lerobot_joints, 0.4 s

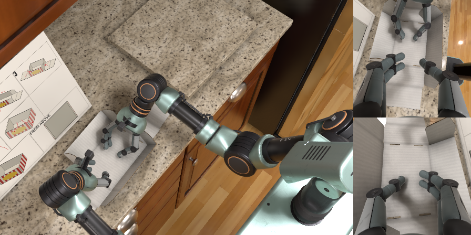R joints 30 -12 72 29 -93 2, 581 0 936, 6 64 -77, 99 7 14, 28, tips 0 -23 146, 12 23 147, -12 22 147. L joints 26 1 94 39 -107 25, 551 104 1004, 11 -59 -80, -99 -16 -1, 30, tips 0 24 145, 12 -23 147, -12 -23 147. Torso joints 788. Base. Camera 86 456 2425, 25 -39 -89, -77 -63 6
{"right_j1.pos": 29.9, "right_j2.pos": -11.5, "right_j3.pos": 71.8, "right_j4.pos": 29.0, "right_j5.pos": -93.4, "right_j6.pos": 2.0, "right_grip.pos": 23, "right_thumb_x.pos": 0.0, "right_thumb_y.pos": -23.1, "right_thumb_z.pos": 145.6, "right_index_x.pos": 11.5, "right_index_y.pos": 22.6, "right_index_z.pos": 146.7, "right_middle_x.pos": -11.5, "right_middle_y.pos": 22.1, "right_middle_z.pos": 146.6, "left_j1.pos": 25.7, "left_j2.pos": 0.9, "left_j3.pos": 93.9, "left_j4.pos": 39.3, "left_j5.pos": -107.4, "left_j6.pos": 25.2, "left_grip.pos": 24, "left_thumb_x.pos": 0.0, "left_thumb_y.pos": 24.0, "left_thumb_z.pos": 145.5, "left_index_x.pos": 11.5, "left_index_y.pos": -23.0, "left_index_z.pos": 146.9, "left_middle_x.pos": -11.5, "left_middle_y.pos": -23.1, "left_middle_z.pos": 146.6, "t1.pos": 787.6, "forward.pos": 0.0, "left.pos": 0.0, "turn_left.pos": 0.0}

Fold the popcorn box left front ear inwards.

{"right_j1.pos": 30.2, "right_j2.pos": -11.3, "right_j3.pos": 70.0, "right_j4.pos": 28.9, "right_j5.pos": -92.8, "right_j6.pos": 1.8, "right_grip.pos": 29, "right_thumb_x.pos": 0.0, "right_thumb_y.pos": -27.1, "right_thumb_z.pos": 146.6, "right_index_x.pos": 11.5, "right_index_y.pos": 23.7, "right_index_z.pos": 146.6, "right_middle_x.pos": -11.5, "right_middle_y.pos": 30.6, "right_middle_z.pos": 149.0, "left_j1.pos": 12.9, "left_j2.pos": 8.8, "left_j3.pos": 107.7, "left_j4.pos": 47.9, "left_j5.pos": -107.0, "left_j6.pos": 28.0, "left_grip.pos": 24, "left_thumb_x.pos": 0.0, "left_thumb_y.pos": 24.5, "left_thumb_z.pos": 145.1, "left_index_x.pos": 11.5, "left_index_y.pos": -23.0, "left_index_z.pos": 147.0, "left_middle_x.pos": -11.5, "left_middle_y.pos": -23.9, "left_middle_z.pos": 146.9, "t1.pos": 787.1, "forward.pos": 0.0, "left.pos": 0.0, "turn_left.pos": 0.0}
